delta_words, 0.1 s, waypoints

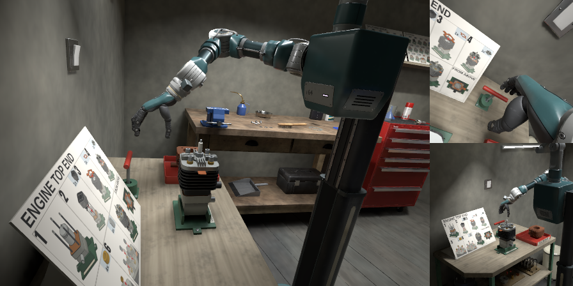R -174 232 756, -2 100 -4, -98 -3 -17, 80, tips 15 -1 124, 21 94 126, 4 94 125, -12 95 122, -28 96 107. Base. Camera 1265, 4 30 95, 99 -12 0

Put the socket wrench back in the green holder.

R right 33 up 34 near 1 tipright 1 close 1t500500500i500500500m500500500r500500500l500499500 B500500500
